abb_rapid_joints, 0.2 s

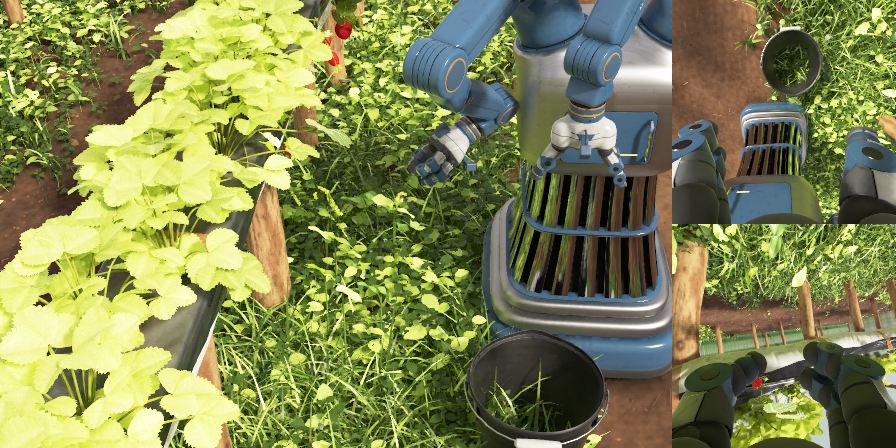R joints 35 90 -19 137 22 -116 -51, 198 -385 576, 50 -73 -47, 87 44 24, 32, tips 0 -28 116, 15 27 117, -15 26 117. L joints -41 58 -14 95 -8 39 129, 439 -87 744, 0 0 -100, 0 -100 0, 115, tips 0 72 116, 15 -71 117, -15 -71 117. Torso joints 39. Camera 1738 -266 1621, -78 -16 -61, -15 99 -7
T_ROB_R: MoveAbsJ [34.5,90.2,-18.8,136.6,21.9,-115.7,-51.3], vmax, fine, tool0;
T_ROB_R: g_MoveTo 31.9;
T_ROB_R: Set_thumb [0.0,-27.9,116.2];
T_ROB_R: Set_index [14.9,26.7,117.0];
T_ROB_R: Set_middle [-15.1,26.5,116.9];
T_ROB_L: MoveAbsJ [-40.7,57.5,-13.9,95.1,-8.3,39.3,128.9], vmax, fine, tool0;
T_ROB_L: g_MoveTo 114.6;
T_ROB_L: Set_thumb [0.0,72.0,115.6];
T_ROB_L: Set_index [15.2,-70.7,117.3];
T_ROB_L: Set_middle [-15.2,-70.7,117.3];
Set_torso [38.5];

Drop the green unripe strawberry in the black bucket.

T_ROB_R: MoveAbsJ [32.8,92.3,-24.9,137.0,29.3,-114.1,-41.3], vmax, fine, tool0;
T_ROB_R: g_MoveTo 32.0;
T_ROB_R: Set_thumb [0.0,-28.4,115.4];
T_ROB_R: Set_index [14.9,26.3,116.5];
T_ROB_R: Set_middle [-15.1,26.6,116.9];
T_ROB_L: MoveAbsJ [-40.6,57.6,-13.9,95.1,-8.3,39.2,128.9], vmax, fine, tool0;
